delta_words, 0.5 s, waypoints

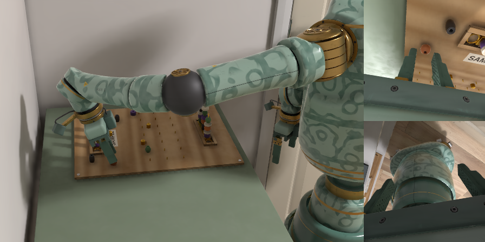R 360 868 1314, 0 100 0, 59 0 81, 110. L -156 700 1025, 33 94 7, -19 0 98, 28. Base. Camera 1583, 2 50 86, 100 -3 0

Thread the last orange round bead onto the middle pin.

R right 0 L down 18 away 1 tipaway 0 B500500500
